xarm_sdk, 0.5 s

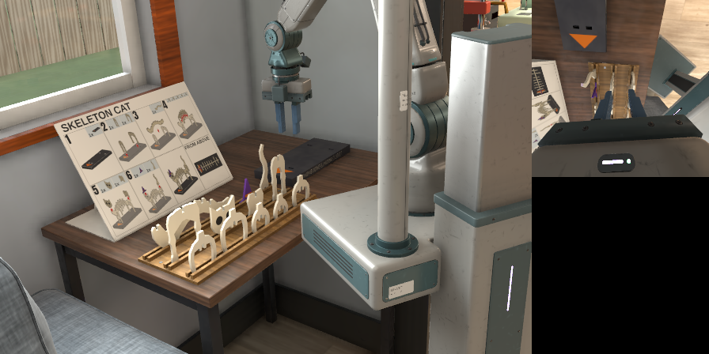R 416 128 954, -2 0 -100, -78 -62 1, 28. Base. Camera -898 685 1430, 86 -32 -39, -37 -93 -7
arm.set_servo_cartesian([415.9, 127.8, 953.6, 179.1, 0.5, -51.3])
arm.set_gripper_position(219)
base.move(0.0, 0.0, 0.0)

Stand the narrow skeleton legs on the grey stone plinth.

arm.set_servo_cartesian([418.1, 162.1, 920.4, 179.3, 0.4, -59.6])
base.move(0.2, 0.0, 0.0)
